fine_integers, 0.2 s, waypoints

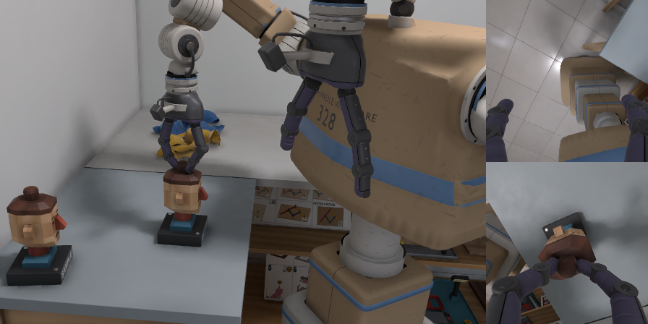R 321 -225 942, -1 0 -100, 55 -84 0, 17, tips 0 -16 146, 0 17 146. L 298 178 1098, 0 0 -100, 0 -100 0, 126, tips 0 75 146, 0 -74 147. Base. Camera 623 589 1299, -44 -82 -37, -89 46 4
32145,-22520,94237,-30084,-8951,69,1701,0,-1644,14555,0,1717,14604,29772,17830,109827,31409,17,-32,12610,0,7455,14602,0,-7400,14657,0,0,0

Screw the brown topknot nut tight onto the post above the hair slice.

32142,-22539,94309,-31352,-1186,48,234,0,928,13247,0,-1883,12576,29777,17848,109826,31405,17,-15,12610,0,7455,14602,0,-7400,14657,5,2,4
